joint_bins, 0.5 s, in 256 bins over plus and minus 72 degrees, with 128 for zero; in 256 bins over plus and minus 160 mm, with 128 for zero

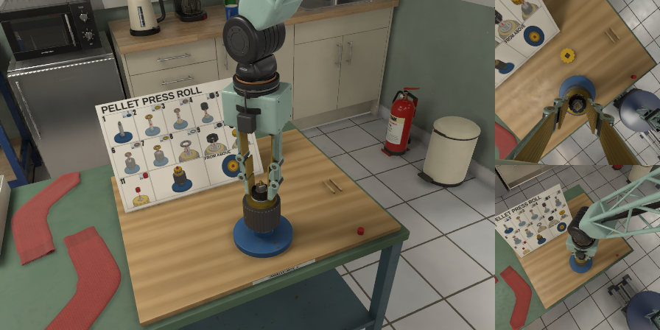R joints -27 46 102 0 32 -105, 730 350 176, 0 0 -100, -75 -67 0, 44. Torso joints 262. Camera 84 617 719, 77 -28 -57, -38 -92 -5

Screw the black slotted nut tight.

128 128 128 128 128 153 49 128
